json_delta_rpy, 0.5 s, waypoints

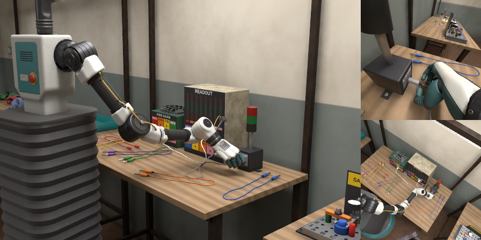R 458 -620 881, 46 -12 -88, -25 -97 0, 12, tips 18 28 106, 17 66 108, 6 44 76, -10 41 66, -21 39 59. Base. Camera -1027 -1400 1435, 79 57 -21, 59 -81 0

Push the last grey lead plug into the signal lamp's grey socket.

{"arm": {"position": {"x": -0.4, "y": -2.0, "z": 1.3}, "rotation": {"roll": 0.2, "pitch": 0.7, "yaw": 0.5}, "grip": 0.05, "thumb": {"thumb_x": 0.0, "thumb_y": 5.0, "thumb_z": 0.0}, "index": {"index_x": 1.3, "index_y": -6.2, "index_z": 0.1}, "middle": {"middle_x": 0.0, "middle_y": 0.0, "middle_z": -1.5}, "ring": {"ring_x": 0.0, "ring_y": 0.0, "ring_z": -0.3}, "little": {"little_x": 0.7, "little_y": 0.4, "little_z": -0.3}}, "base": {"forward": 0.2, "left": 0.0, "turn_left": 0.0}}
